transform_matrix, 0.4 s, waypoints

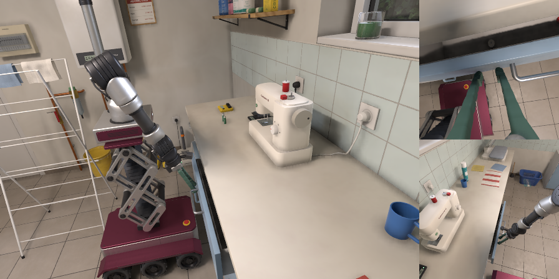R 322 -379 63, 39 1 -92, 1 -100 0, 32. Camera 295 -1251 751, 13 88 -46, 98 -19 -9
matrix: 0.922 0.008 0.388 0.322 0.006 -1.000 0.007 -0.379 0.388 -0.004 -0.922 0.063; gripper: 0.032

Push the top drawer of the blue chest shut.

matrix: 0.835 0.013 0.550 0.383 0.009 -1.000 0.010 -0.378 0.550 -0.003 -0.835 0.066
